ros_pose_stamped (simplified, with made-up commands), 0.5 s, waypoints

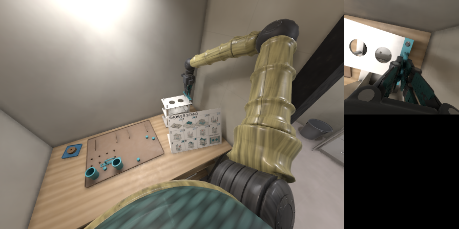R 729 -649 297, 0 0 -100, -28 -96 0, 7. Base. Head -36 43. Camera 118 -50 828, 59 -42 -68, -58 -81 0
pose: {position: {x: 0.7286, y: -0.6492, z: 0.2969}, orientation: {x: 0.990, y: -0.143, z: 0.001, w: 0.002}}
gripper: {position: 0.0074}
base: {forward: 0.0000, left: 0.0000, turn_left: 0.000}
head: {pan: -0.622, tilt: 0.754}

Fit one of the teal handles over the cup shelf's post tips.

pose: {position: {x: 0.7268, y: -0.6461, z: 0.2845}, orientation: {x: 0.990, y: -0.143, z: -0.001, w: 0.000}}
gripper: {position: 0.0001}
head: {pan: -0.620, tilt: 0.753}
